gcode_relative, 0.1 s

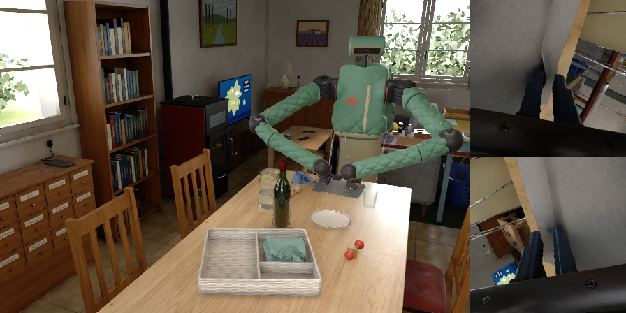R 528 -78 23, -82 5 -58, 57 -3 -82, 14. L 537 65 23, -82 5 -57, -57 3 82, 14. Base. Camera 2655 321 811, -87 -40 -30, -42 91 0

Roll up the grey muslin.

T1 G91 G1 X-0.4 Y0.4 Z0.9 A-0.2 B-0.4 C0.0 S16.4
T2 G91 G1 X-0.5 Y-0.1 Z0.6 A0.1 B-0.4 C0.0 S16.1
